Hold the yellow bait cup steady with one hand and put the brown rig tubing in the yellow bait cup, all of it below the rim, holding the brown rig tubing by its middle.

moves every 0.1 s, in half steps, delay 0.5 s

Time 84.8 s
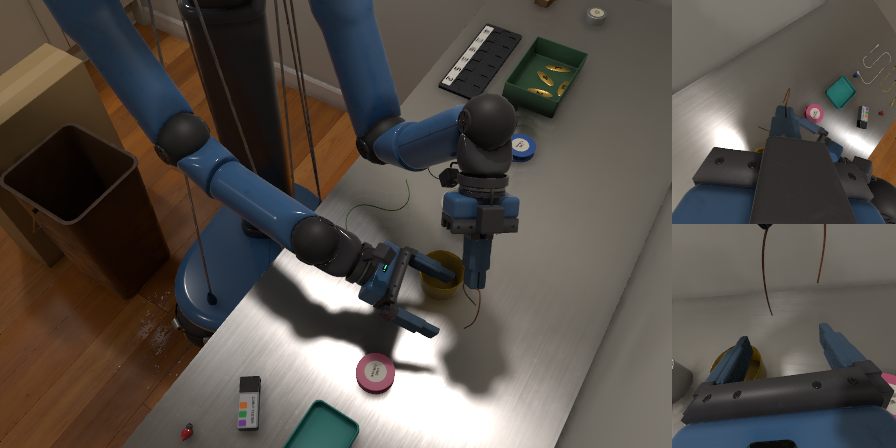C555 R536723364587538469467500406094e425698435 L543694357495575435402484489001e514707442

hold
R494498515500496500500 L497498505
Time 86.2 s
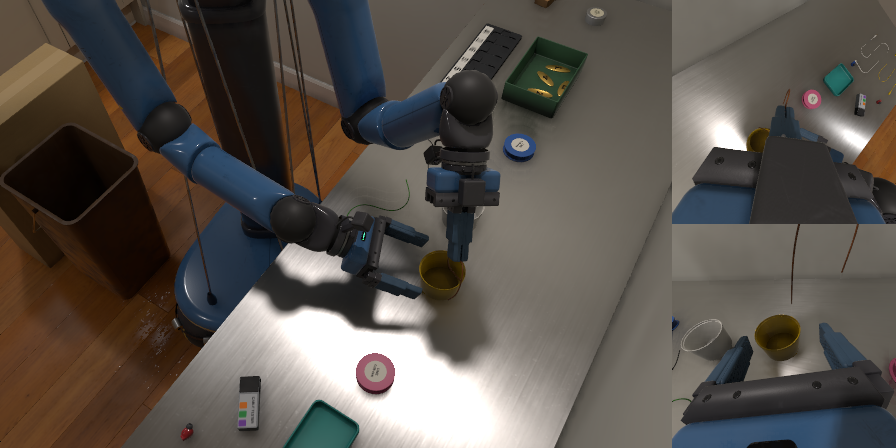C555 R529725384591538483482500402094e415701445 L538694370496575434402485489001e508706453

R516510498 L494500513
L497498507
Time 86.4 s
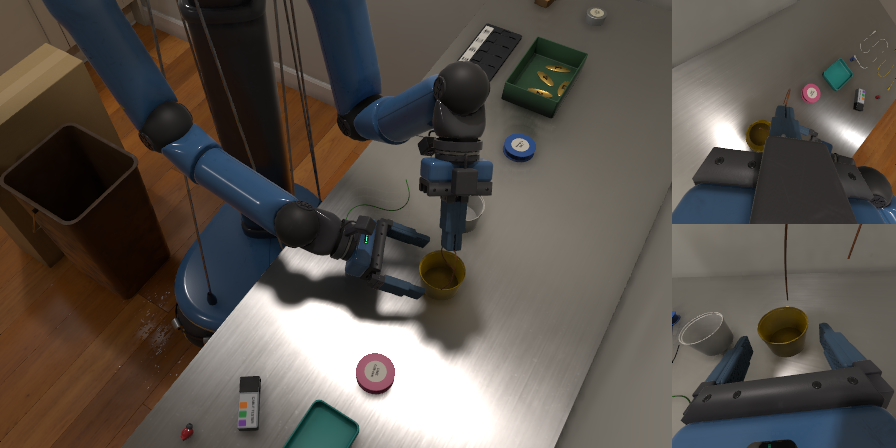C555 R532730385592537485483500401094e415700445 L536694374496575434402485489001e506707456

R502500500
hold
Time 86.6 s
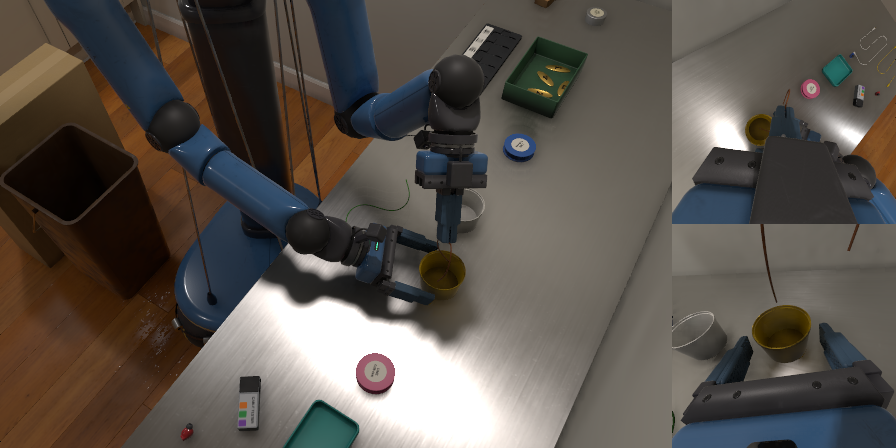C555 R535733385592537485484500401094e420698443 L535694377496575434402485489001e504708459

hold
hold
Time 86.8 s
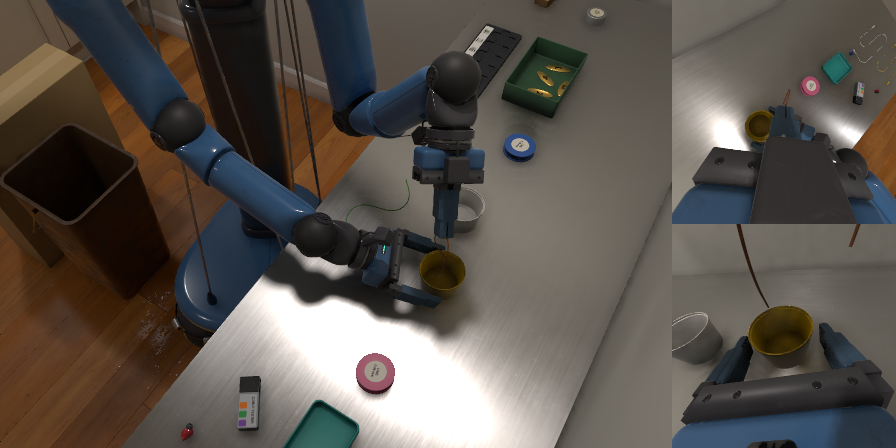C555 R538735384592537485484500401094e422696441 L534694379496575434402485489001e503708460

R500500500498500500497
hold
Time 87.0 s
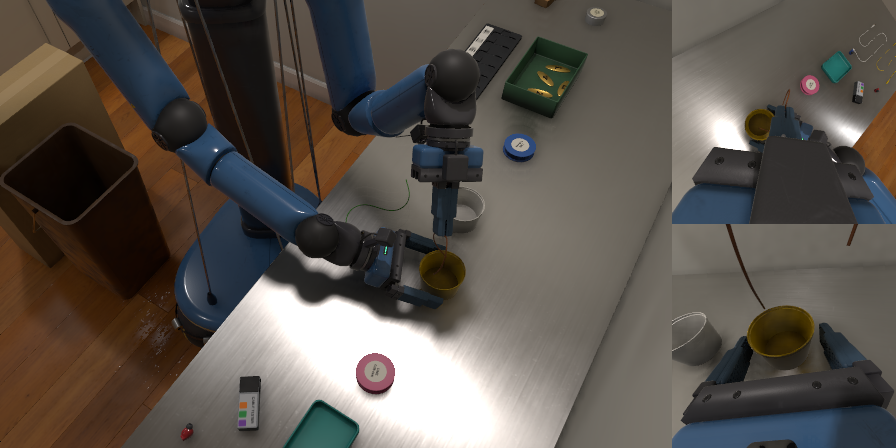C555 R539736384592537485484500401094e424695440 L534694380496575434402485489001e503708461

hold
R500498500500500500497
hold
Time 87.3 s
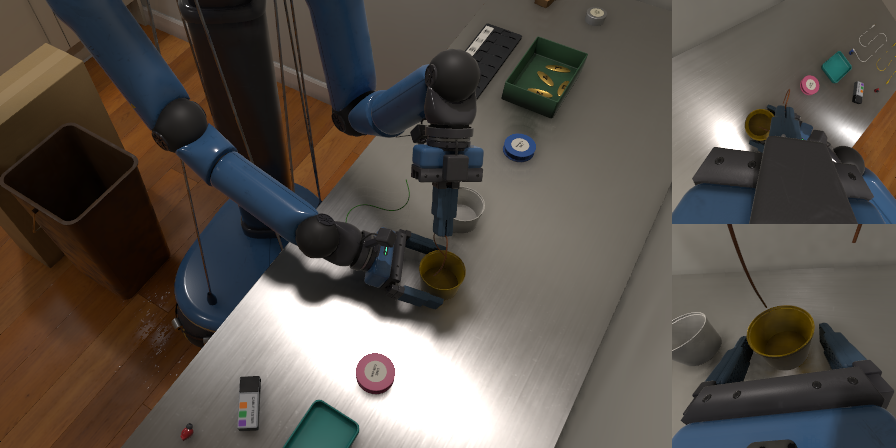C555 R539736384592537485483500401094e424695440 L534694380496575434402485489001e503708461

R498500500500500500497
hold
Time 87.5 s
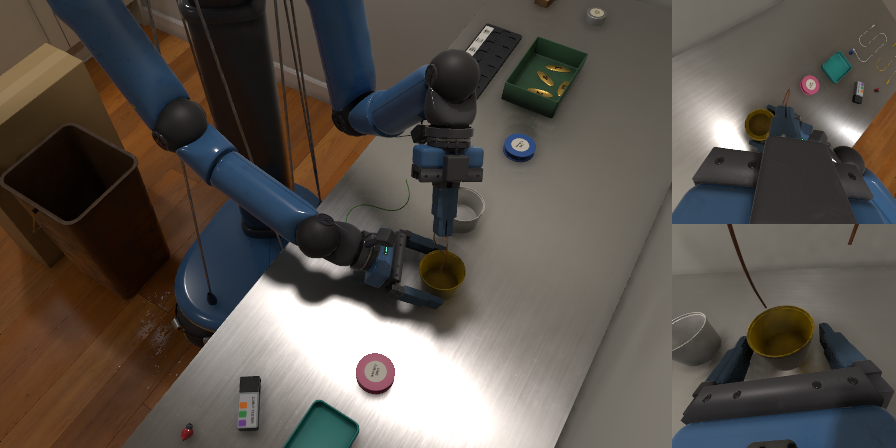C555 R539736384592537485483500401094e424695440 L534694380496575434402484489001e503708461

R500500500500500500497
hold
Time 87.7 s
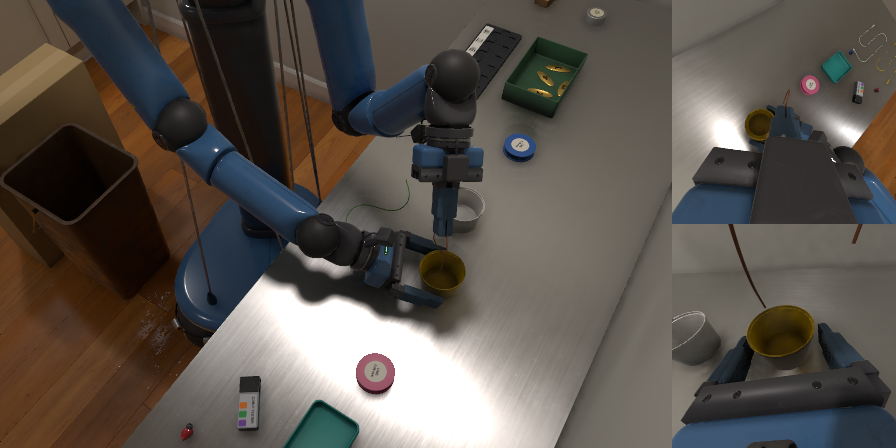C555 R539736384592537484483499401091e424695441 L534694380496575435402485489001e503708461

R500498500500500500497
hold
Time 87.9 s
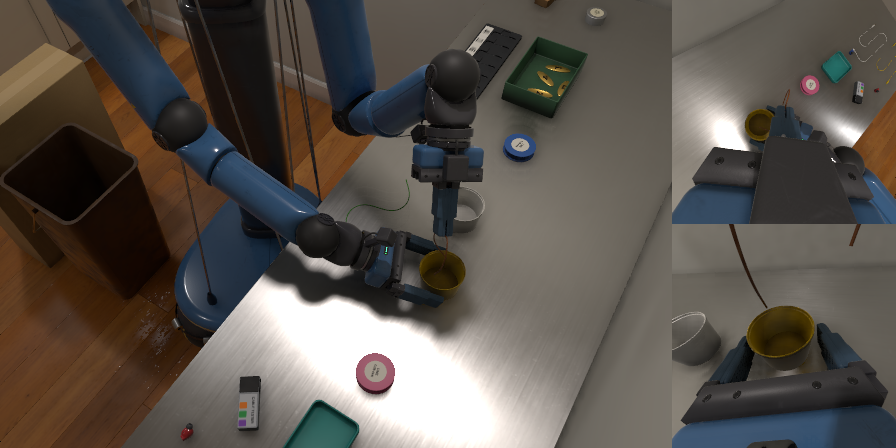C555 R539736384592537484483499401088e424695441 L534694380496575435402485489001e503708461

R500500500500500500497
hold
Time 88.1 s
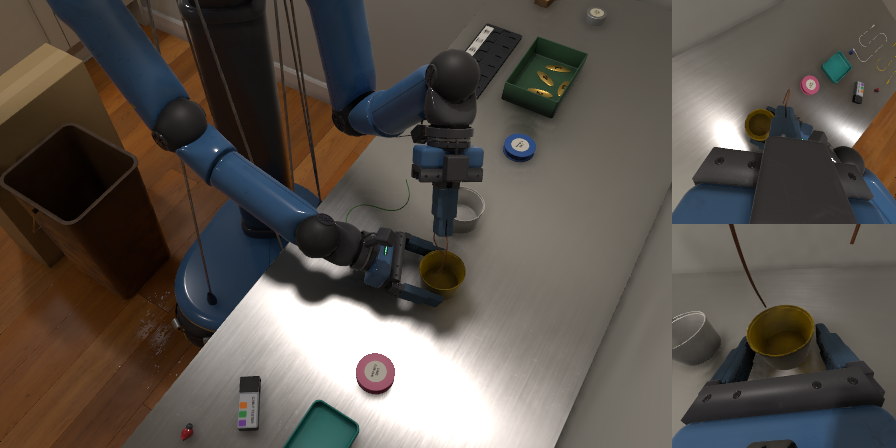C555 R539736384592537484483499401085e423695441 L534694380496575435402485489001e503708461

R500500500500500500497
hold
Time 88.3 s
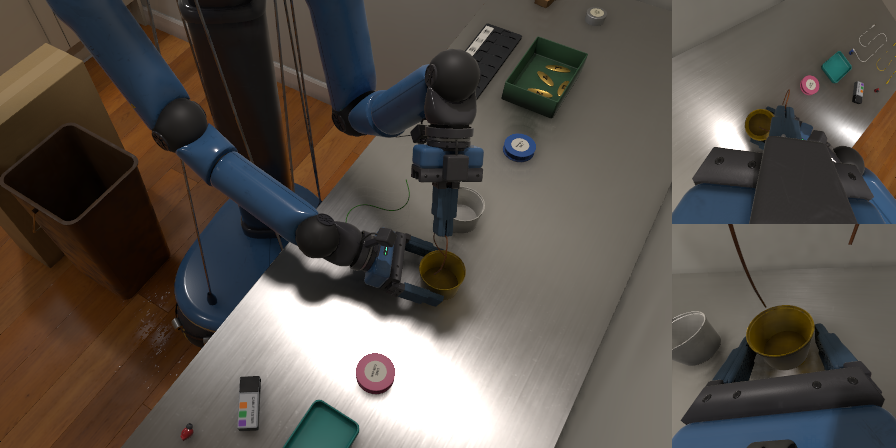C555 R539736384592537484483499401082e424695440 L534694380496575434402485489001e503708461

hold
hold
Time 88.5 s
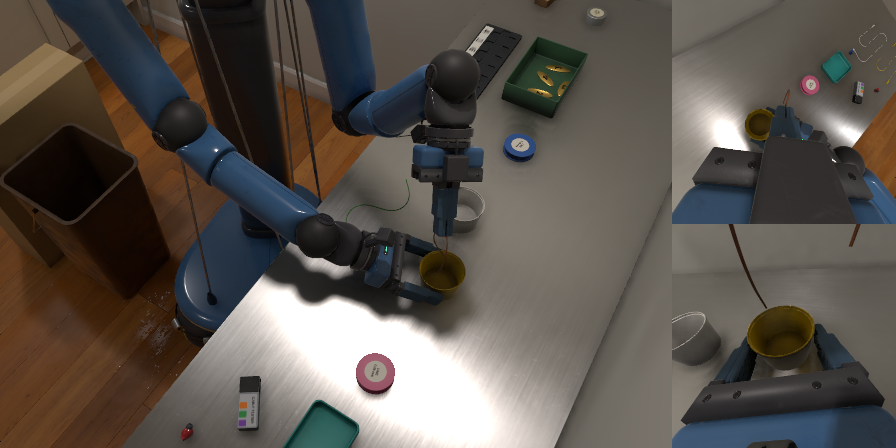C555 R539736384592537484483499401079e424695441 L534694380496575434402485489001e503708461

hold
L500512500
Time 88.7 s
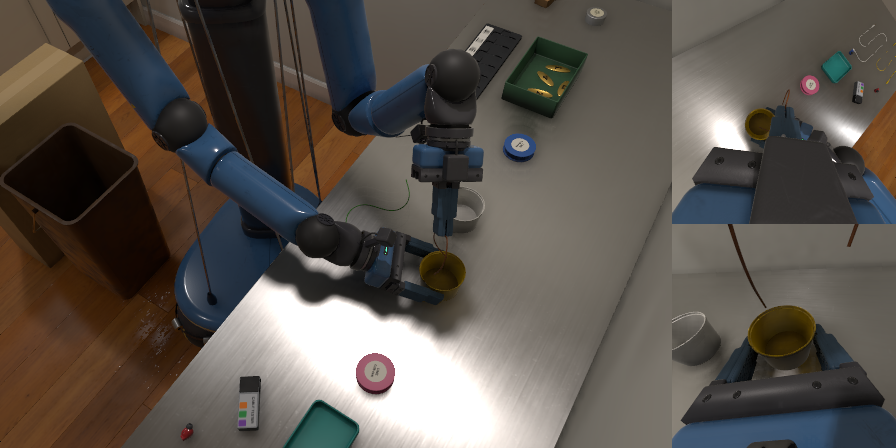C555 R539736384592537484484499401076e424695440 L534694380496575434402485489001e503708461

L502526502
L504530501
L507528503
L507524509
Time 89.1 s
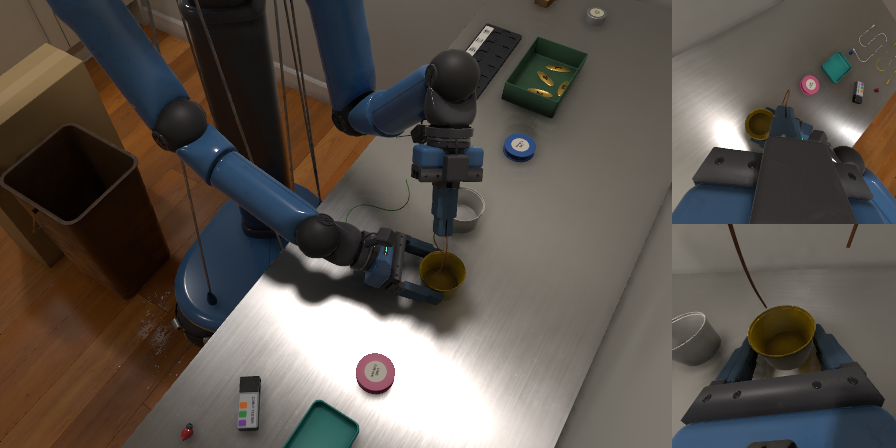C555 R539736384592537484484499401076e424695440 L534694380496575434402485489001e503708461

L508522515
L511520521
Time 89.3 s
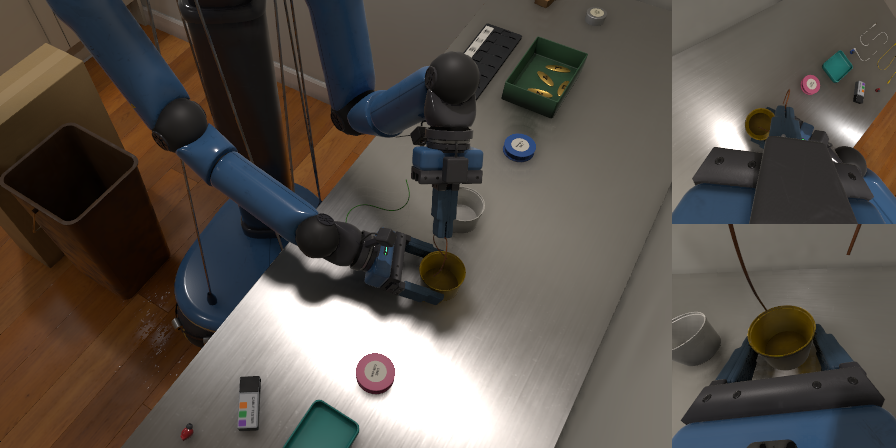C555 R539736384592537484484500401076e424695440 L534696380496575434402485489001e502709461

L514518526
L515518530
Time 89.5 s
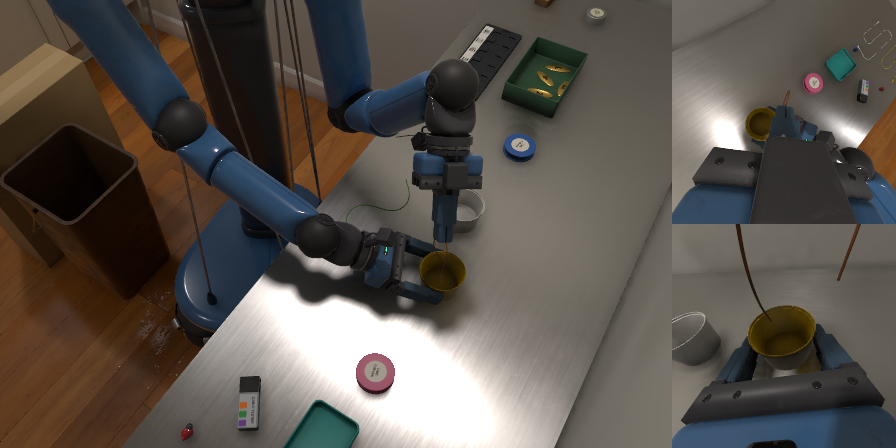C555 R539736384592537484484499401076e424695440 L535699380496575434402484489001e501709464

L512520528
L510522523
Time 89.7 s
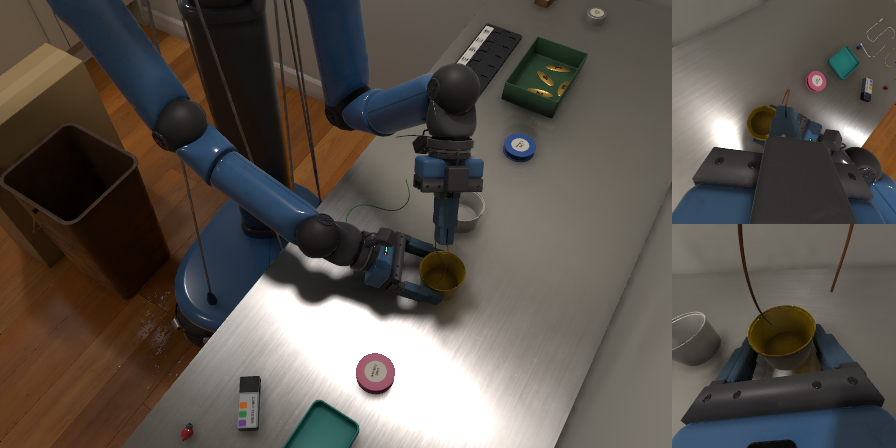C555 R539736384592537484484500401076e424695440 L536702381495575434402484489001e500709466

L504526514
L500532498
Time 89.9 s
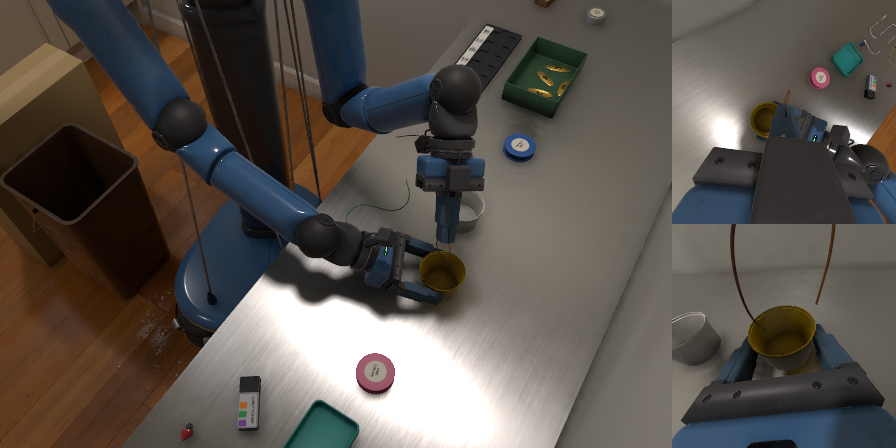C555 R539736384592537484484499401076e424695440 L537704383495575434402484489001e498710468

L497538482502500500500
L496544472504500499500
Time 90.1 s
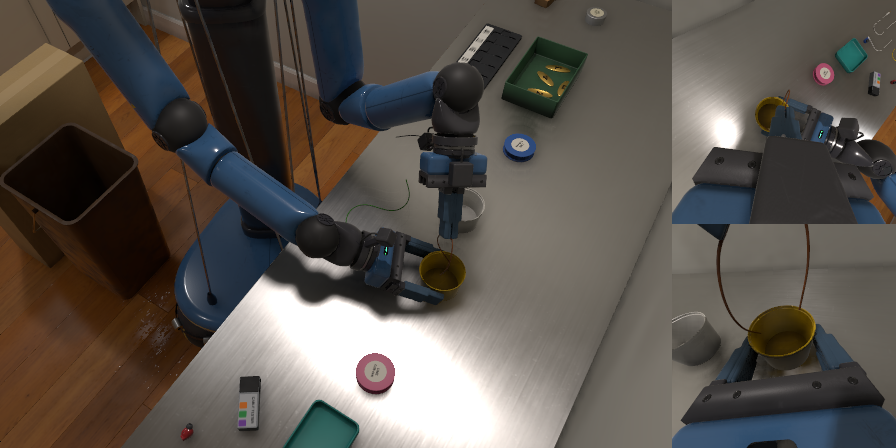C555 R539736384592537484484499401076e424695440 L539706387495575434402484489001e497710470

L494546471504500497500
L494550473504500497500
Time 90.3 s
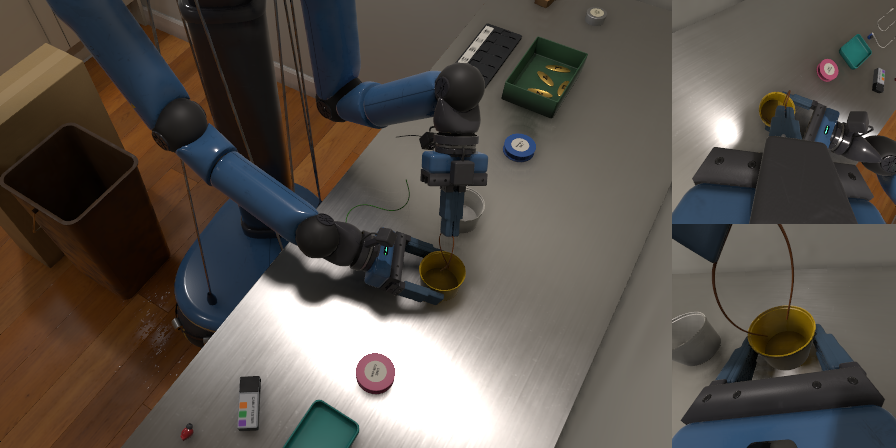C555 R539736384592537484483499401076e424695440 L539709389495575434402484489001e495710472

L497554478506502497500
L498552486506502497500
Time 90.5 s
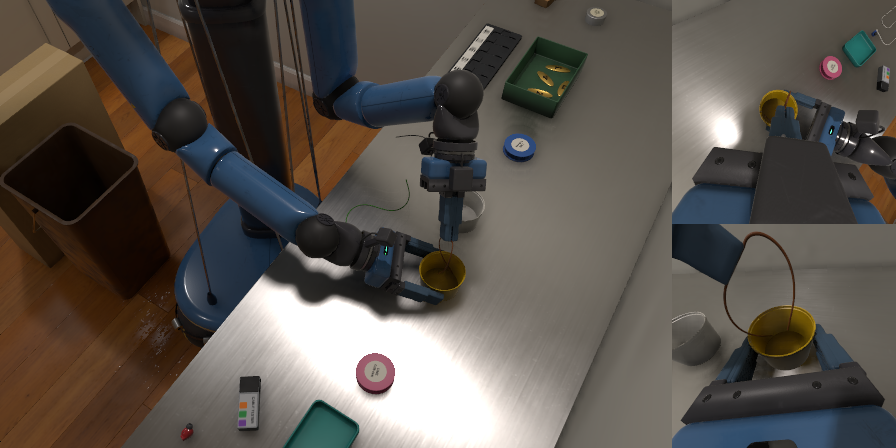C555 R539736384592537484483499401076e424695440 L539713388495575435402484489001e493710474

L497546490504500497500
L497538496504500499500
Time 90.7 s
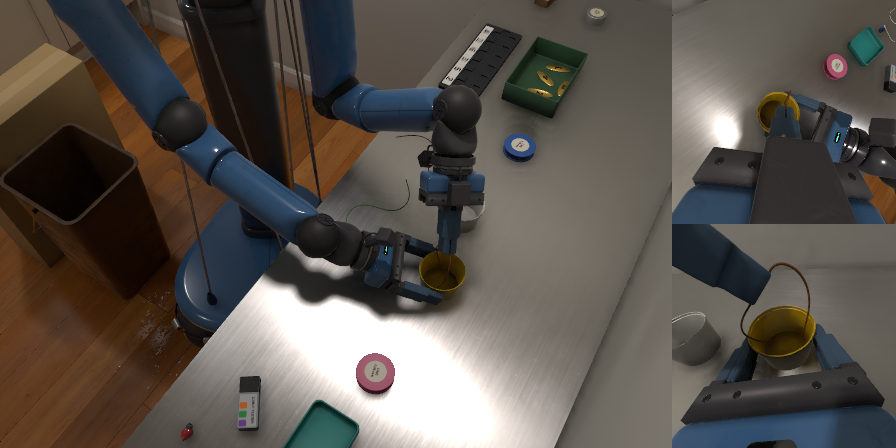C555 R539736384592537484483500401076e424695440 L539718385496577436402485489001e493710474

L500526500502500500500
L500512500
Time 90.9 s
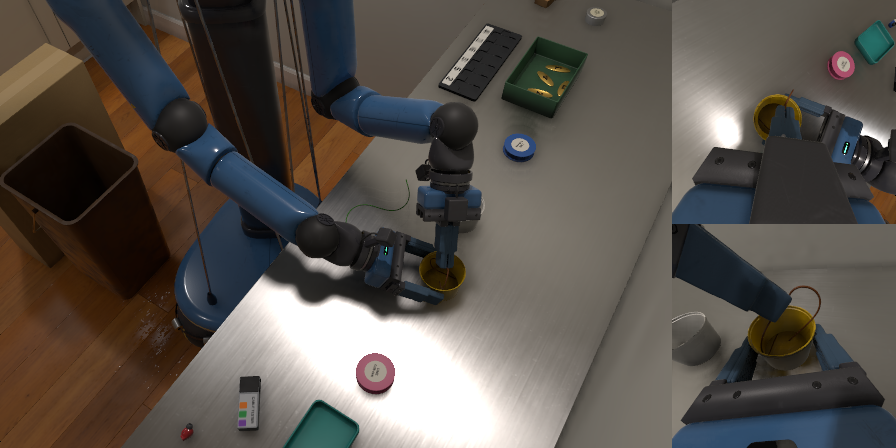C555 R539736384592537484484499401076e424695440 L538724382496578437402486489001e493710474

L500504500
hold
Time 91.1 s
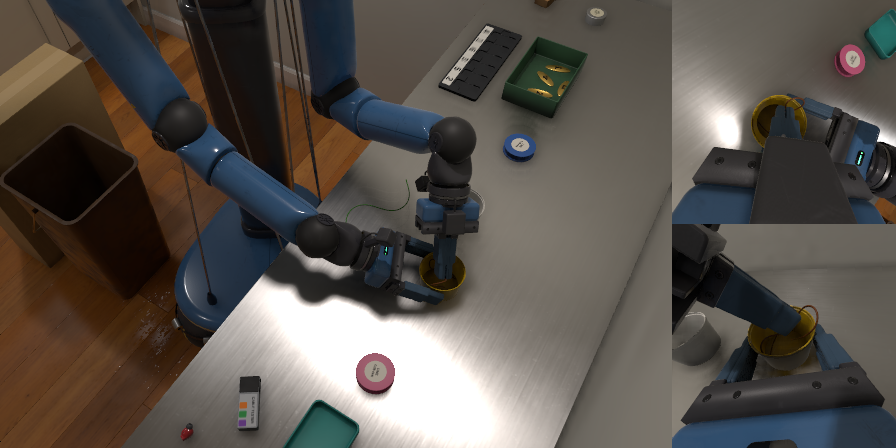C555 R539736384592537484484500401076e424695440 L538730380496579439401487489001e492710474

hold
L500500500500500500511
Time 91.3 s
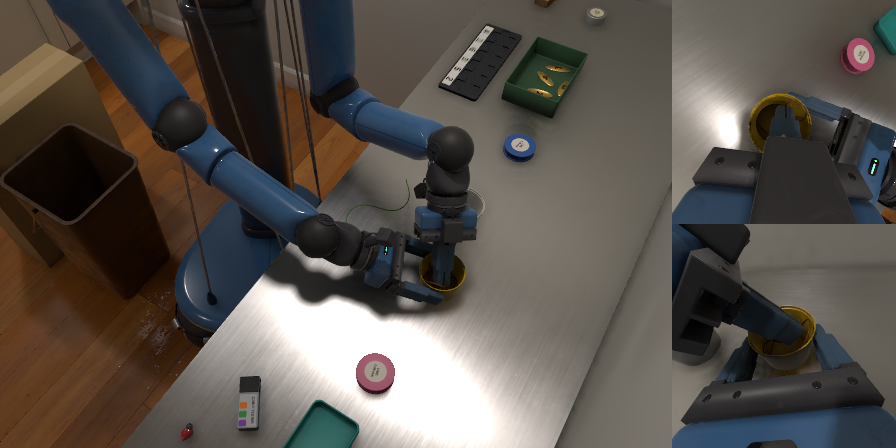C555 R539736384592537484484499401076e424695440 L538734380496580440401487489001e492710475

hold
hold
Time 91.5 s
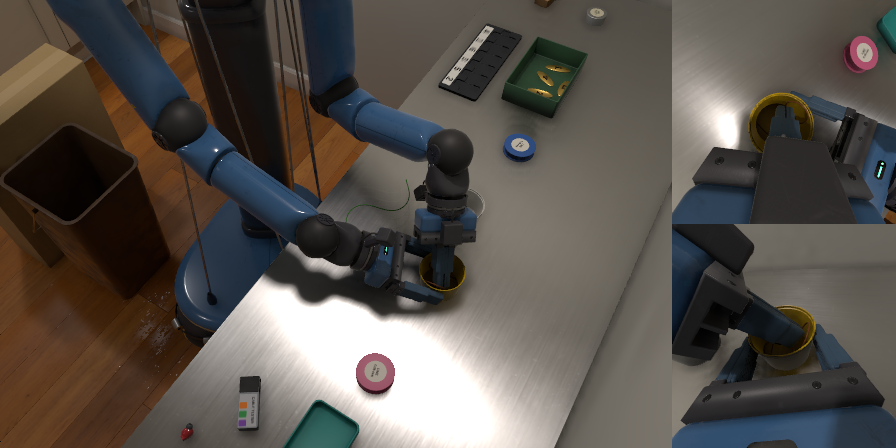C555 R539736384592537484484499401076e424695440 L538735380497580440401488489001e492710475

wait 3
L500496502
L500486510
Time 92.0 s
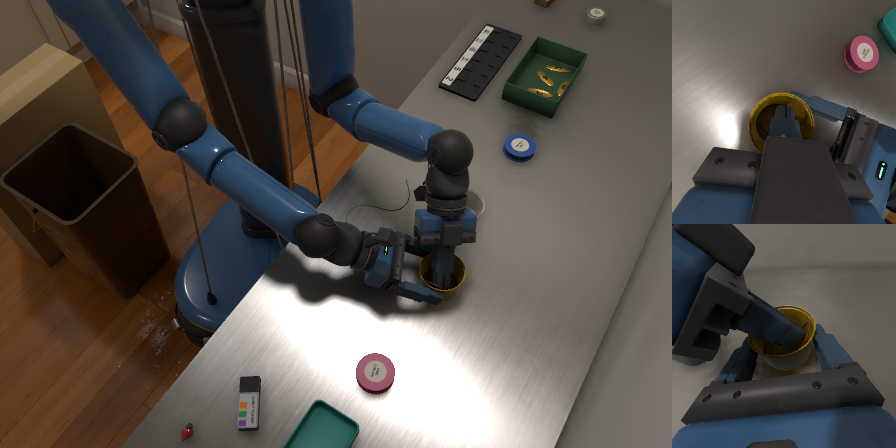C555 R539736384592537484484499401076e424695440 L538735380497580440401488489001e492710475

L501472520
L503456534
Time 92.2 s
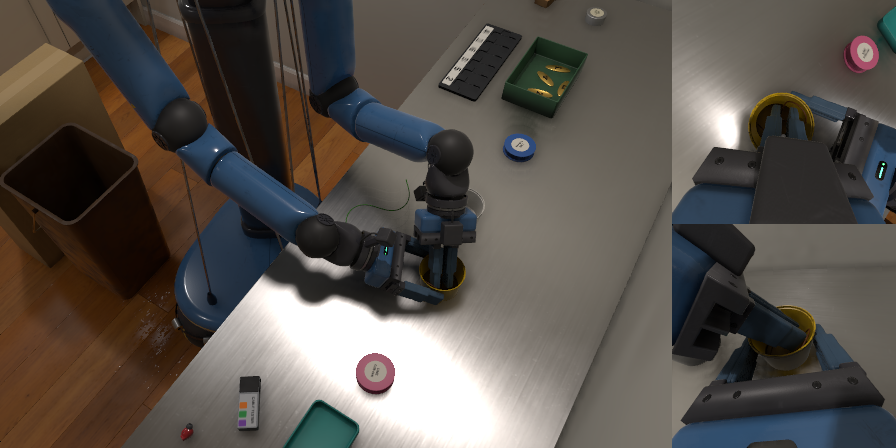C555 R539736384592537484484499401076e424695440 L538735380497580440401488489012e492710475

L503444544500500500528
L504436552
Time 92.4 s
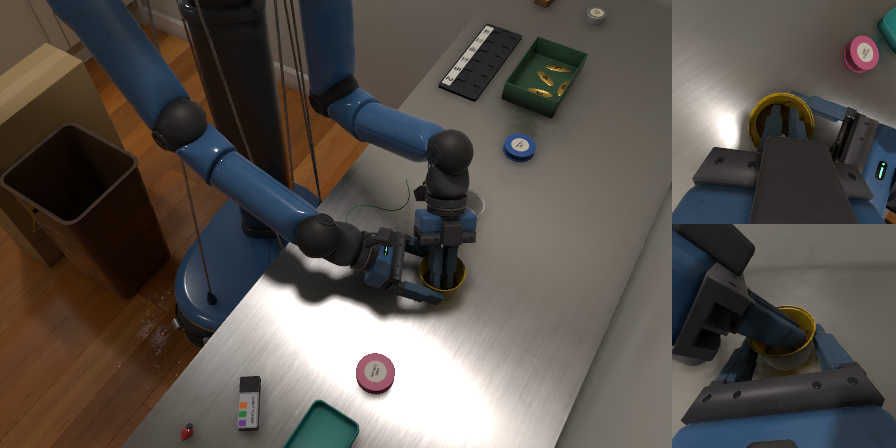C555 R539736384592537484484499401076e424695440 L538735380497580440401488489012e492710475

L505430558
L503428560
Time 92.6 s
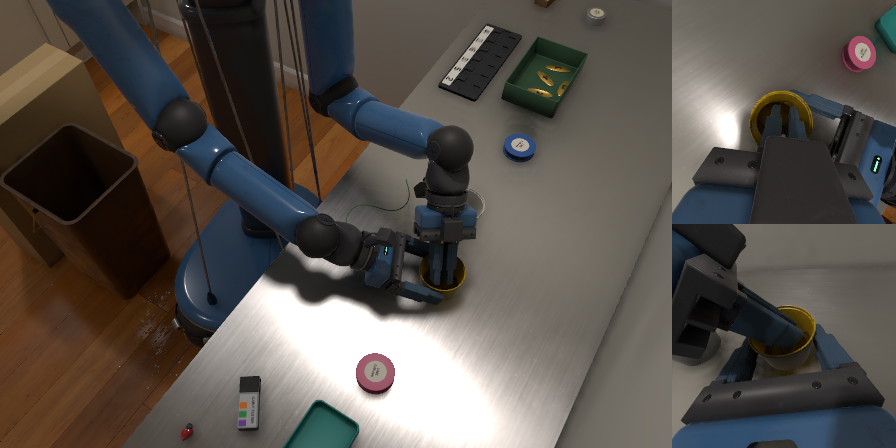C555 R539736384592537485484500401076e424695440 L538733382497580440401488489012e491710475

L503430558
L504440552
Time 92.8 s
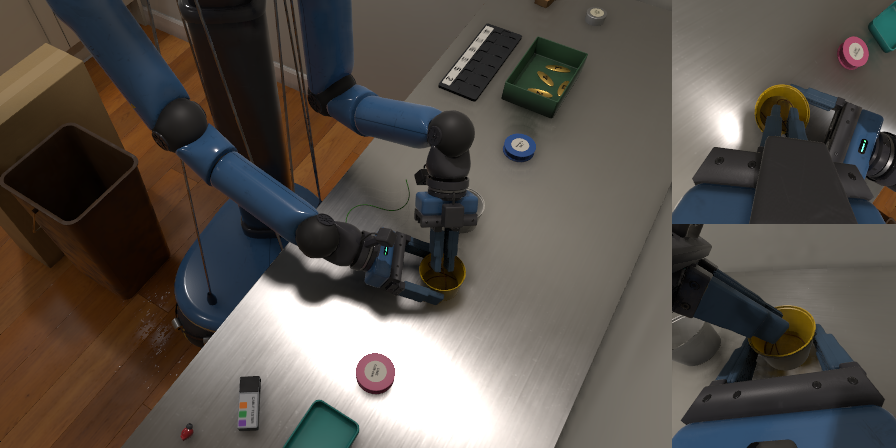C555 R539736384592537484484499401076e424695440 L538727386497580440401488489012e491710476

L504454540
L503476522
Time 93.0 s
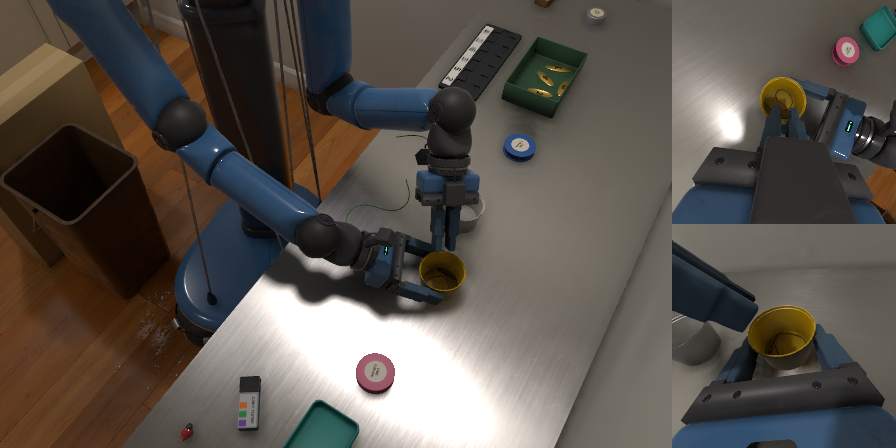C555 R539736384592537484484499401076e424695440 L539720392497580440401488489020e490710477

L501492506
hold
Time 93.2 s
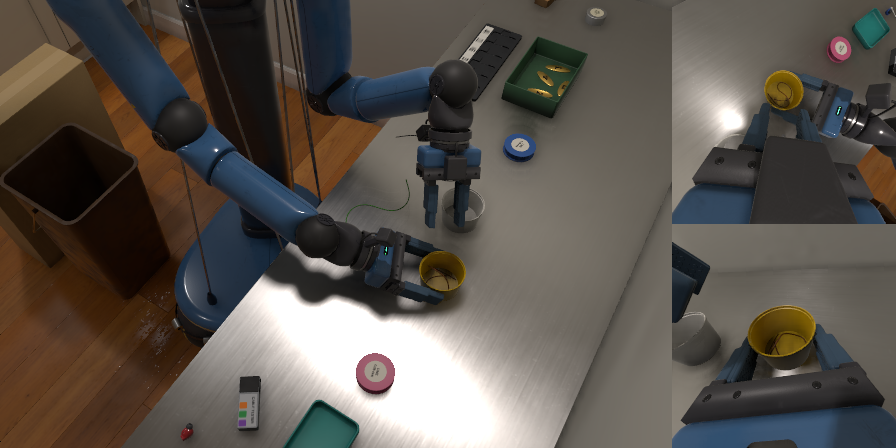C555 R539736384592537484484499401076e424695440 L539712399497580440401488489040e490710477

hold
R500500502500500500518
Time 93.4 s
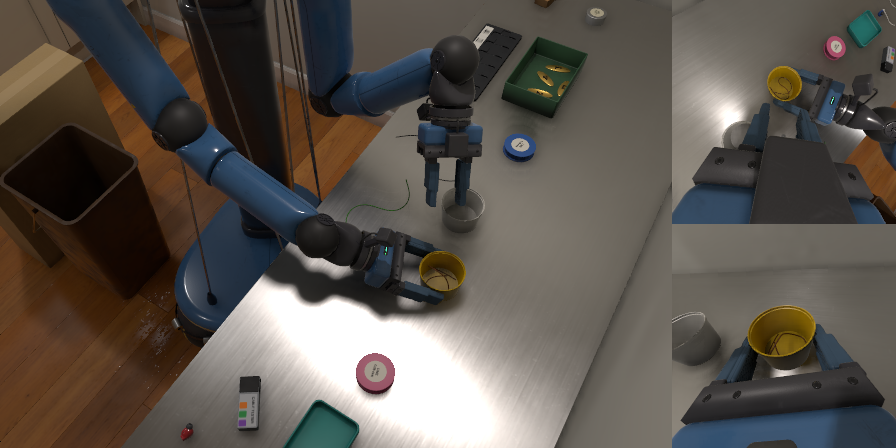C555 R539736384592537484484499401076e424695440 L539706404497580440401488489040e491710476

hold
R500500500 L500500500
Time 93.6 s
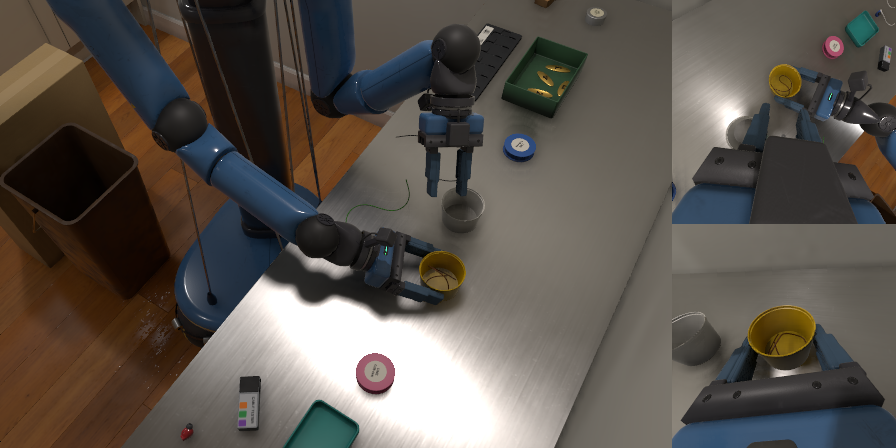C555 R539736384592537484483499401076e424695440 L539704406497580440401488489040e492710475

hold
hold
hold
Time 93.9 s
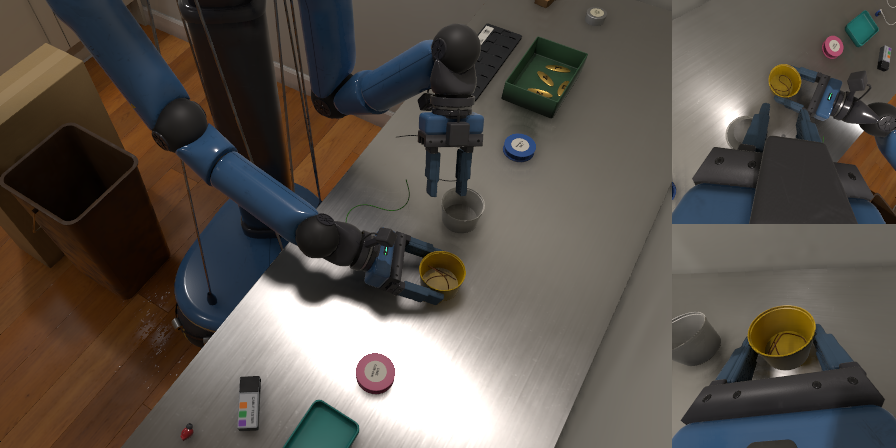C555 R539736384592537484483499401076e424695440 L539704406497580440401488489040e492710475

R498496500
R484488502
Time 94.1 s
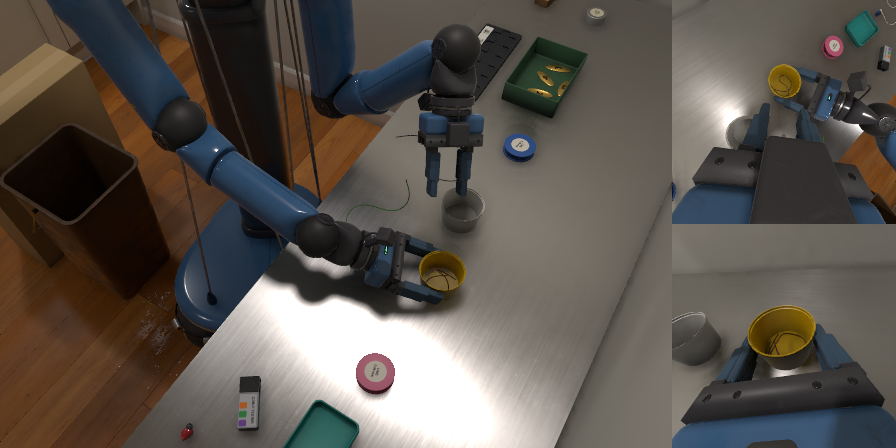C555 R539736384592537484483499401081e424695441 L539704406497580440401488489040e492710475

R469478507
R453464509
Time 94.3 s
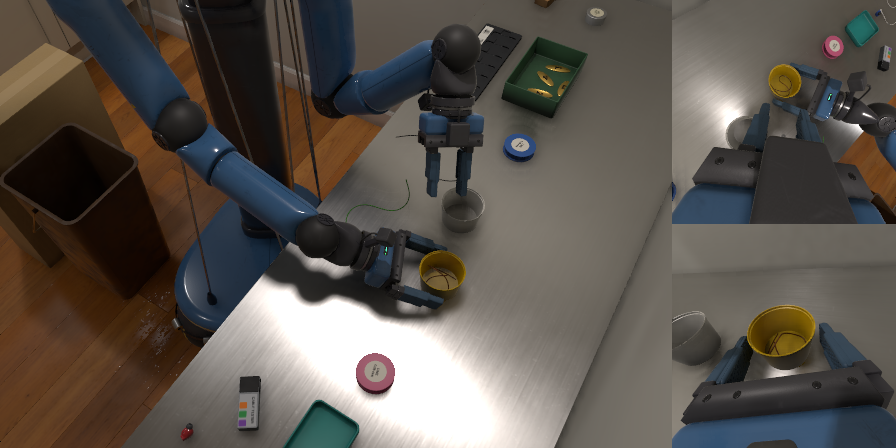C555 R539736384592537485484500401094e424695440 L539704406497580440401488489040e492710475

R441448511
R435436512
R435428512
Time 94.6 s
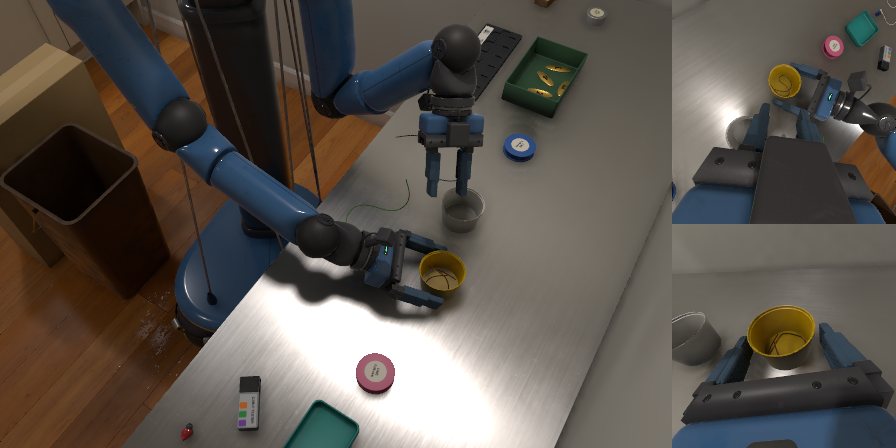C555 R539736384592537485484500401094e423695441 L539704406497580440401488489040e492710475

R445434510
R459448508
